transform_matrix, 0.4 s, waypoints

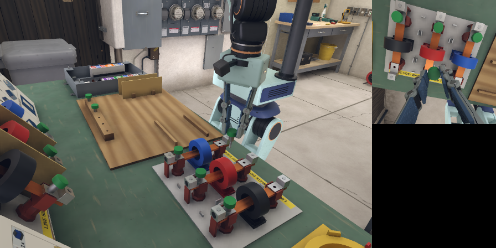R 402 344 185, 0 -1 -100, 45 -89 0, 25. Base. Camera 816 727 491, -50 -72 -48, -83 55 5
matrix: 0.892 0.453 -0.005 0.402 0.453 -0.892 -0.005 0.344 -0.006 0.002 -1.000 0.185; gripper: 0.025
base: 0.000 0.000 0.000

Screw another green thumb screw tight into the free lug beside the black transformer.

matrix: 0.478 0.878 0.002 0.368 0.878 -0.478 0.000 0.430 0.001 0.002 -1.000 0.188; gripper: 0.001
